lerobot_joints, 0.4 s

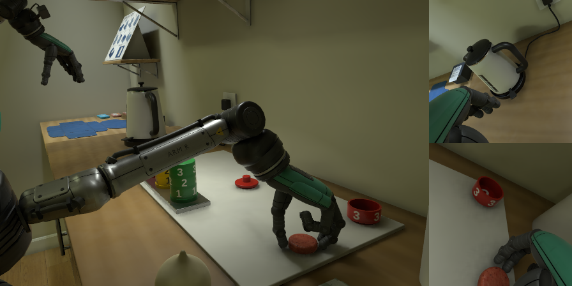R joints -45 63 68 92 53 -71 35, 323 -730 24, -1 0 -100, 54 -84 -1, 49, tips 15 14 125, 23 80 126, 6 76 126, -10 40 66, -22 39 59. L joints 122 29 -74 107 81 -102 75, 452 20 272, 0 0 -100, -100 0 0, 96, tips 15 12 123, 21 -106 124, 4 -106 125, -13 -107 122, -28 -104 102. Torso joints 223. Base. Camera -148 -856 305, 83 51 -24, 51 -86 -4
{"right_j1.pos": -44.8, "right_j2.pos": 62.9, "right_j3.pos": 68.3, "right_j4.pos": 91.8, "right_j5.pos": 53.5, "right_j6.pos": -71.4, "right_j7.pos": 34.7, "right_grip.pos": 51, "right_thumb_x.pos": 14.8, "right_thumb_y.pos": 14.5, "right_thumb_z.pos": 124.7, "right_index_x.pos": 23.4, "right_index_y.pos": 80.3, "right_index_z.pos": 126.1, "right_middle_x.pos": 6.0, "right_middle_y.pos": 76.0, "right_middle_z.pos": 125.5, "right_ring_x.pos": -10.1, "right_ring_y.pos": 40.0, "right_ring_z.pos": 65.8, "right_little_x.pos": -21.8, "right_little_y.pos": 39.4, "right_little_z.pos": 59.1, "left_j1.pos": 121.6, "left_j2.pos": 29.0, "left_j3.pos": -73.6, "left_j4.pos": 106.5, "left_j5.pos": 80.7, "left_j6.pos": -102.4, "left_j7.pos": 74.7, "left_grip.pos": 100, "left_thumb_x.pos": 15.1, "left_thumb_y.pos": 12.0, "left_thumb_z.pos": 123.1, "left_index_x.pos": 21.1, "left_index_y.pos": -105.7, "left_index_z.pos": 124.2, "left_middle_x.pos": 4.0, "left_middle_y.pos": -106.2, "left_middle_z.pos": 125.3, "left_ring_x.pos": -12.5, "left_ring_y.pos": -106.9, "left_ring_z.pos": 121.6, "left_little_x.pos": -28.1, "left_little_y.pos": -104.4, "left_little_z.pos": 102.2, "t1.pos": 222.9, "forward.pos": 0.0, "left.pos": 0.0, "turn_left.pos": 0.0}

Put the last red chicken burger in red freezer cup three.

{"right_j1.pos": -44.6, "right_j2.pos": 62.8, "right_j3.pos": 68.3, "right_j4.pos": 92.0, "right_j5.pos": 53.4, "right_j6.pos": -71.5, "right_j7.pos": 34.6, "right_grip.pos": 41, "right_thumb_x.pos": 14.8, "right_thumb_y.pos": 16.3, "right_thumb_z.pos": 123.8, "right_index_x.pos": 23.4, "right_index_y.pos": 70.8, "right_index_z.pos": 126.1, "right_middle_x.pos": 6.0, "right_middle_y.pos": 72.3, "right_middle_z.pos": 125.7, "right_ring_x.pos": -10.1, "right_ring_y.pos": 40.0, "right_ring_z.pos": 66.0, "right_little_x.pos": -21.5, "right_little_y.pos": 39.5, "right_little_z.pos": 58.4, "left_j1.pos": 121.6, "left_j2.pos": 29.0, "left_j3.pos": -73.5, "left_j4.pos": 106.5, "left_j5.pos": 80.8, "left_j6.pos": -102.5, "left_j7.pos": 74.7, "left_grip.pos": 100, "left_thumb_x.pos": 15.1, "left_thumb_y.pos": 12.0, "left_thumb_z.pos": 123.1, "left_index_x.pos": 21.1, "left_index_y.pos": -105.7, "left_index_z.pos": 124.2, "left_middle_x.pos": 4.0, "left_middle_y.pos": -106.2, "left_middle_z.pos": 125.3, "left_ring_x.pos": -12.5, "left_ring_y.pos": -106.9, "left_ring_z.pos": 121.6, "left_little_x.pos": -28.1, "left_little_y.pos": -104.4, "left_little_z.pos": 102.2, "t1.pos": 222.2, "forward.pos": 0.0, "left.pos": 0.1, "turn_left.pos": 0.0}
